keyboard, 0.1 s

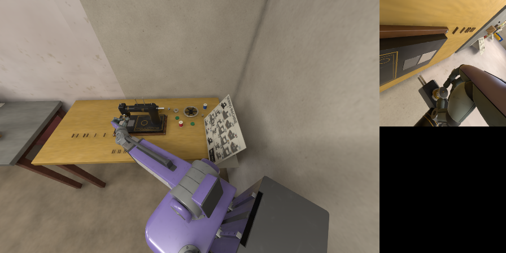R -460 715 638, 12 -4 99, -93 33 12, 11, tips 17 26 104, 18 69 105, 7 36 86, -8 31 78, -18 32 69. Base. Head -55 52. Camera 1669, 0 79 62, 100 0 0

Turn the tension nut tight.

> a1 f1 s1 l9 little 0 0 2
